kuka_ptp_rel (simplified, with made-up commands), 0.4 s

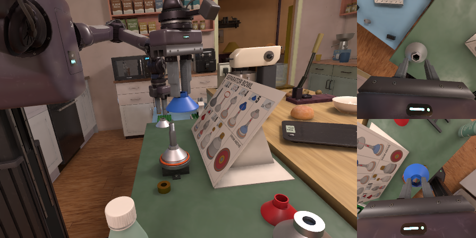R joints -23 135 37 126 -67 35 33, 390 -235 1095, 0 0 -100, -83 -56 0, 24. L joints 106 58 -120 118 -71 -1 -5, 403 253 911, 1 0 -100, 45 -89 0, 40. Torso joints 751. Base. Camera 291 -671 1179, 19 93 -32, 97 -22 -7

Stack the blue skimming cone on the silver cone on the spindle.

R: PTP_REL {A1 0.03, A2 -0.32, A3 0.04, A4 0.20, A5 -0.24, A6 -0.15, A7 -0.08}
R: GRIP(18.1)
L: PTP_REL {A1 3.88, A2 0.89, A3 2.10, A4 1.79, A5 -4.04, A6 3.66, A7 1.10}
SET_torso({t1 -32.4})
